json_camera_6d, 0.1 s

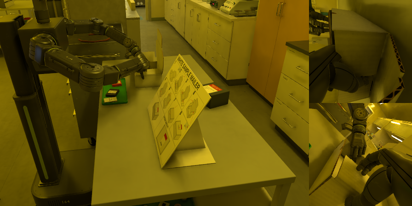R -65 -168 1412, 11 57 81, -3 -82 58, 51, tips 12 5 104, 20 69 105, 5 68 105, -9 34 56, -18 33 50. L -47 -221 1621, 68 65 33, -2 -44 90, 0, tips 13 -35 104, 20 -44 106, 6 -44 105, -9 -36 47, -18 -35 43. Base. Camera 621, -2 -87 -49
{"right": {"position": [-0.065, -0.168, 1.412], "rotation": [-0.994, 0.088, 0.072, -0.030, -0.816, 0.577], "gripper": 0.051, "thumb": [0.012, 0.005, 0.104], "index": [0.020, 0.069, 0.105], "middle": [0.005, 0.068, 0.105], "ring": [-0.009, 0.034, 0.056], "little": [-0.018, 0.033, 0.050]}, "left": {"position": [-0.047, -0.221, 1.621], "rotation": [-0.732, 0.619, 0.286, -0.018, -0.438, 0.899], "gripper": 0.000, "thumb": [0.013, -0.035, 0.104], "index": [0.020, -0.044, 0.106], "middle": [0.006, -0.044, 0.105], "ring": [-0.009, -0.036, 0.047], "little": [-0.018, -0.035, 0.043]}, "base": [0.000, 0.000, 0.000]}

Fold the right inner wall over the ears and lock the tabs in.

{"right": {"position": [-0.067, -0.167, 1.414], "rotation": [-0.992, 0.122, 0.009, -0.093, -0.799, 0.594], "gripper": 0.045, "thumb": [0.012, 0.006, 0.104], "index": [0.020, 0.064, 0.105], "middle": [0.005, 0.063, 0.105], "ring": [-0.009, 0.034, 0.055], "little": [-0.018, 0.033, 0.049]}, "left": {"position": [-0.047, -0.217, 1.623], "rotation": [-0.735, 0.614, 0.288, -0.014, -0.438, 0.899], "gripper": 0.000, "thumb": [0.021, -0.073, 0.078], "index": [0.013, -0.019, 0.090], "middle": [0.004, -0.030, 0.097], "ring": [-0.009, -0.035, 0.047], "little": [-0.018, -0.035, 0.043]}, "base": [0.000, 0.000, 0.000]}
